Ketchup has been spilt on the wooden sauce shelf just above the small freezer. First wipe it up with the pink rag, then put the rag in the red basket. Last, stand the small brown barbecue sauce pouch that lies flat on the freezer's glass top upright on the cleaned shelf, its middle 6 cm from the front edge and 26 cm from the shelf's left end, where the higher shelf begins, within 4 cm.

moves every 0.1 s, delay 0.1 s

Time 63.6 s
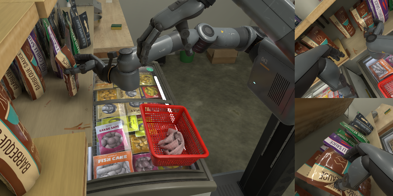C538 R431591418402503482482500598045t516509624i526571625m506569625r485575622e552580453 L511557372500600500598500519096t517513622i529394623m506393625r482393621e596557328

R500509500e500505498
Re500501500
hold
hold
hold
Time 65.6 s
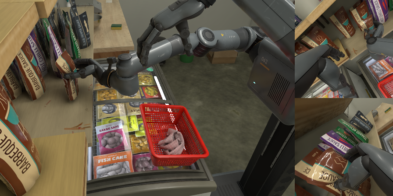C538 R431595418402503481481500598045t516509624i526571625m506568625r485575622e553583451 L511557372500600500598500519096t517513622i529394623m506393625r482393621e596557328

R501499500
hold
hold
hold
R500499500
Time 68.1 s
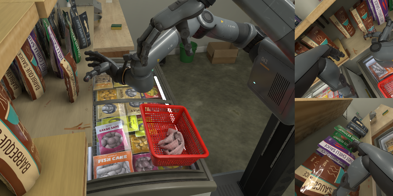C538 R445593421402503481481500598096t517463606i532630606m506631607r479631604e552569463 L511557372500600500598500519096t517513622i529394623m506393625r482393621e596557328

R542494508500501500500
R540494508
R532495506
R522497504
R512498502
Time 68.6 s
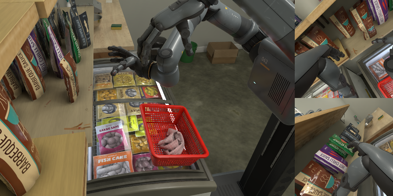C538 R466590425402503481481500598096t517463606i532630606m506631607r479631604e556556475 L512557372500600500598500519096t517513622i529394623m506393625r482393621e596557328

hold
hold
hold
hold
hold
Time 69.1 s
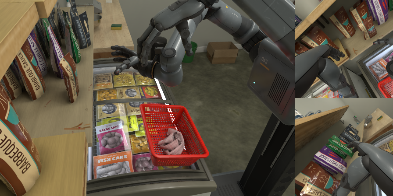C538 R468590425402503481481500598096t517463606i532630606m506631607r479631604e557554476 L511557372500600500598500519096t517513622i529394623m506393625r482393621e596557328

hold
hold
hold
hold
hold
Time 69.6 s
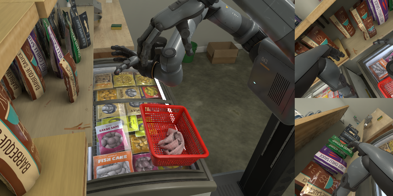C538 R468590425402503481481500598096t517463606i532630606m506631607r479631604e557554476 L511557372500600500598500519096t517513622i529394623m506393625r482393621e596557328

hold
hold
hold
hold
hold
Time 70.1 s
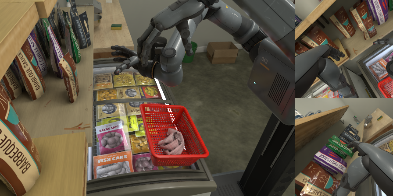C538 R468590425402503481481500598096t517463606i532630606m506631607r479631604e557554476 L511557372500600500598500519096t517513622i529394623m506393625r482393621e596557328

hold
hold
hold
hold
hold
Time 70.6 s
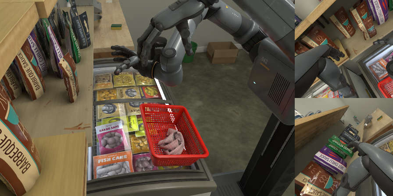C538 R468590425402503481481500598096t517463606i532630606m506631607r479631604e557554476 L511557372500600500598500519096t517513622i529394623m506393625r482393621e596557328

hold
hold
hold
hold
hold
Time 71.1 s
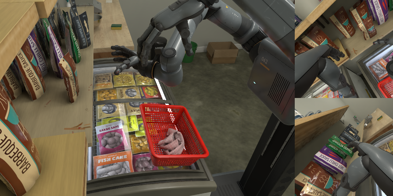C538 R468590425402503481481500598096t517463606i532630606m506631607r479631604e557554476 L511557372500600500598500519096t517513622i529394623m506393625r482393621e596557328

done
